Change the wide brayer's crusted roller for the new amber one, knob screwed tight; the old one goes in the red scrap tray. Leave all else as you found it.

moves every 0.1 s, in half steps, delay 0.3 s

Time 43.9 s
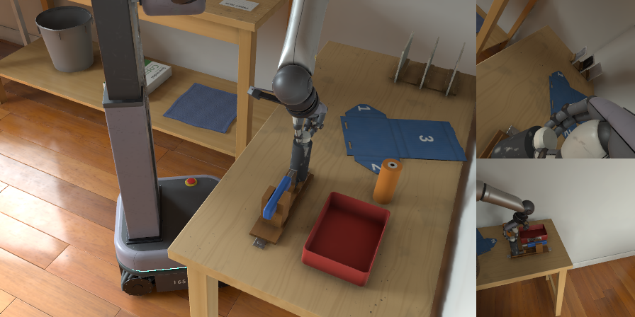C541 R541657453500600500555500583021t512521604i520555605m505555605r491535548e537576495

R499498503500374500500
R499498503500372500500
R499498503500372500500
R499498503500372500500
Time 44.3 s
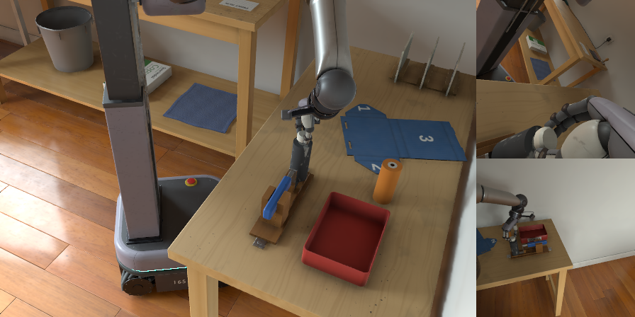C541 R541657454499600500479499598021t512521604i520555605m505555605r491535548e540582497

R499498503500372500500
R499498503500372500500
R499498503500372500500
R499498503500372500500
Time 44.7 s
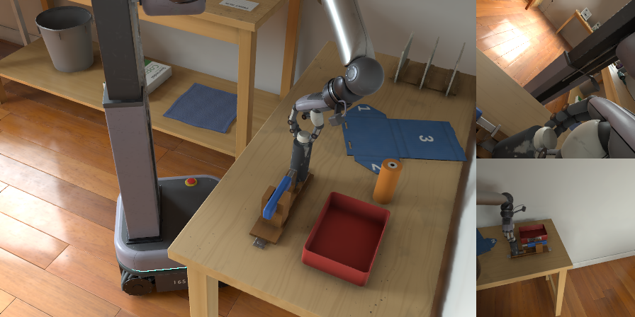C541 R541657454500600500415500553021t512521604i520555605m505555605r491535548e543585509

R499498503499372498500
R498498501499374498500
R498498501499376498500
R496496502497390499500
